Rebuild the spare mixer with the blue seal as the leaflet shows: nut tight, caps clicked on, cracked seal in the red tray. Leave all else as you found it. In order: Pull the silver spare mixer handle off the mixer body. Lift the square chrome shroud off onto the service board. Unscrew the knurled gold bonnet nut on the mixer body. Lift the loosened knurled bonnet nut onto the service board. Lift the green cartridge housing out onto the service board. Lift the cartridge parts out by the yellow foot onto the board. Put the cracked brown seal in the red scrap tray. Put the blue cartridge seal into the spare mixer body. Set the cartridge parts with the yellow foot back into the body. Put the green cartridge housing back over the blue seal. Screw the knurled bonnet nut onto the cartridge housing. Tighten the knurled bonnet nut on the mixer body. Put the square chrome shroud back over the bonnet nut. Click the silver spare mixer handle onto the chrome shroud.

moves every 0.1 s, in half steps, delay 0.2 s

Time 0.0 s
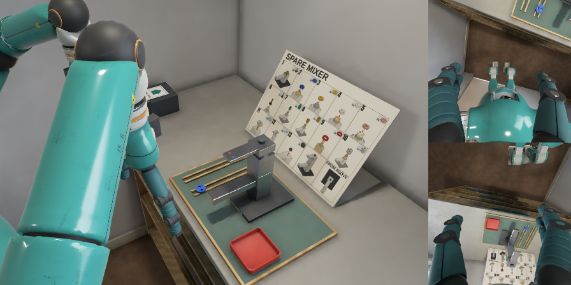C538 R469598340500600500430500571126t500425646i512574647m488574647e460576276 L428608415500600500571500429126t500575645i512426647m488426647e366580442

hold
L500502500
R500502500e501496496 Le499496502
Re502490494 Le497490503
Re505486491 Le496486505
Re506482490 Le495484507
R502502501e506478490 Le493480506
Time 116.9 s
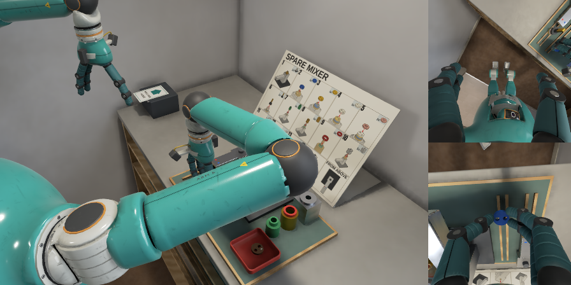C538 R488662416500600500450500587020t500482645i512518646m488521647e527595353 L426608440500600500590500455126t500575645i512426647m488426647e353563449

R580430488500502500500m500491497
R584436487t500510497i500493498e501482464
R586444488e498480471
R579460490t500511496m500490497e500490478
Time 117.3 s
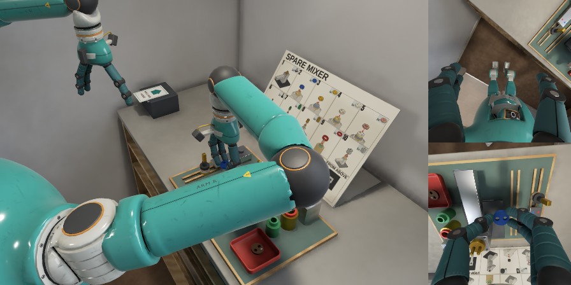C538 R504645414500600500451500587020t500482645i512518646m488521647e528590343 L426608440500600500590500455126t500575645i512426647m488426647e353563449

R567478492i500492498
R545496494t500512495i500491497m500489496
R520510497
R506510500
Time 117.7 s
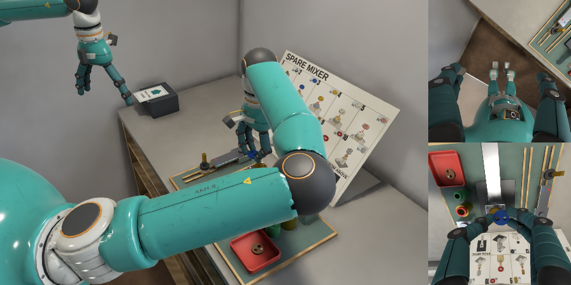C538 R521636412500600500451500587020t500482645i512518646m488520646e528588338 L426608440500600500590500455126t500575645i512426647m488426647e353563449

R503506499
R503504499
hold
hold
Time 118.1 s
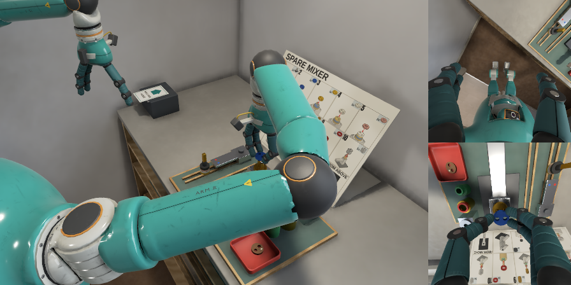C538 R524638411500600500451500587020t500482645i512518646m488520646e528589337 L426608440500600500590500455126t500575645i512426647m488426647e353563449

hold
hold
R498508499
R498516499500502500500
R501518498
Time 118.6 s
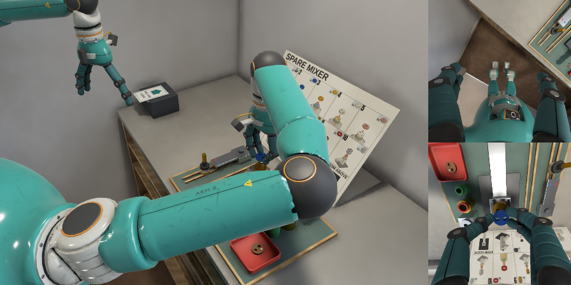C538 R524638411500600500451500587020t500482645i512518646m488520646e528589337 L426608440500600500590500455126t500575645i512426647m488426647e353563449

R501514498
R500512500
R500510500
R500506500
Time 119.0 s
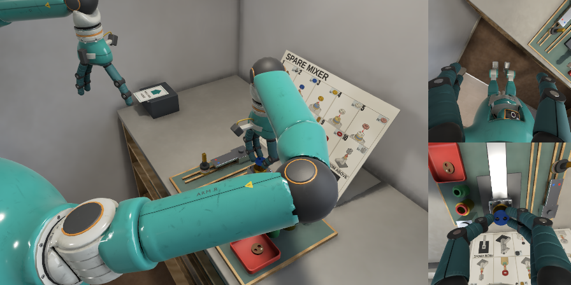C538 R524641411500600500452500588020t500482645i512518646m488520646e529590337 L426608440500600500590500455126t500575645i512426647m488426647e353563449

hold
hold
R500510500
R500518500t500509497i500493498m500492498
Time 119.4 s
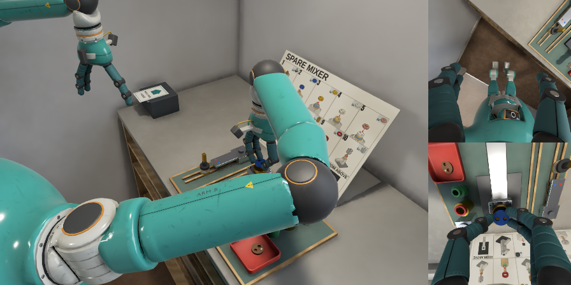C538 R524643411500600500452500588020t500482645i512518646m488520646e529590336 L426608440500600500590500455126t500575645i512426647m488426647e353563449

R500514500t500503499i500498499m500497499
Rt500499500i500501500m500501500
Rt500498500i500503501m500502500
Rt500498500i500504501m500503500
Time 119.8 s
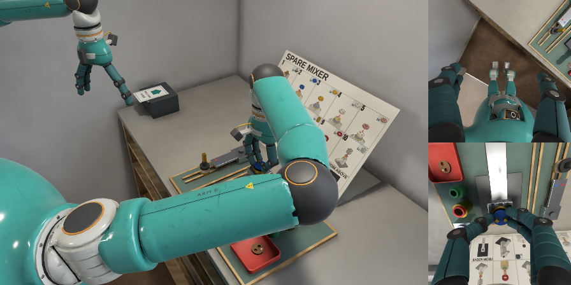C538 R524645411500600500452500588021t500481646i512518645m488520646e529591336 L426608440500600500590500455126t500575645i512426647m488426647e353563449

Rt500497500i500506501m500504500
Rt500493499i500509501m500506500
Rt500494500i500510502m500503500
Rt500496500i500504501m500501500
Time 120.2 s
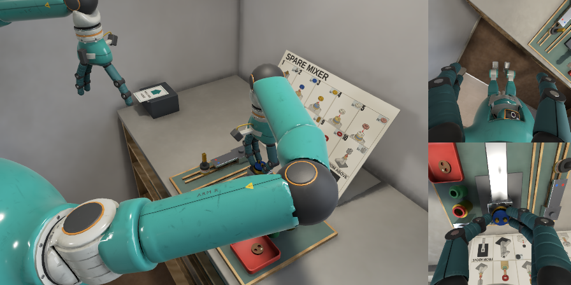C538 R524645411500600500452500588028t500478646i512521646m488524646e529591336 L426608440500600500590500455126t500575645i512426647m488426647e353563449

Ri500501500
hold
hold
R500478500
R497458501
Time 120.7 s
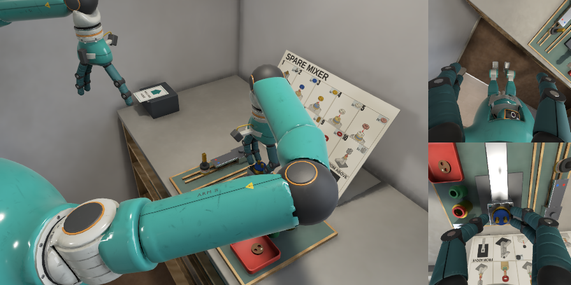C538 R524645411500600500452500588036t500473645i512526647m488526647e529591336 L426608440500600500590500455126t500575645i512426647m488426647e353563449

R483462511
R466478521
R445494537
R428506547499498502500e489494556
